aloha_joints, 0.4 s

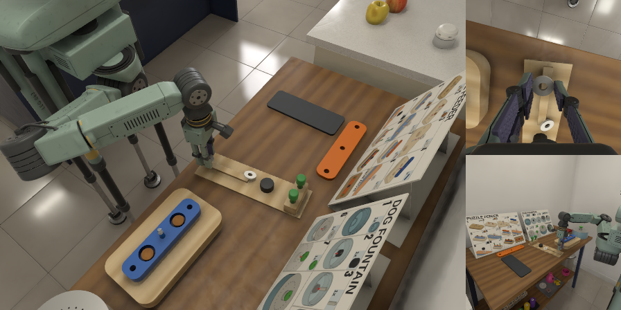R joints 75 108 -68 134 -63 93 50, 537 -12 915, 0 0 -100, -24 97 0, 32. Torso joints 588. Base. Camera 993 -408 1689, -41 45 -80, 80 59 -8
[1.301, 1.877, -1.191, 2.337, -1.092, 1.616, 0.868, 0.27, 0.588, 0.000, 0.000, 0.000]

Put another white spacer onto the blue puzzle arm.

[1.425, 1.851, -1.120, 2.192, -1.076, 1.752, 0.640, 0.24, 0.588, 0.000, 0.000, 0.000]
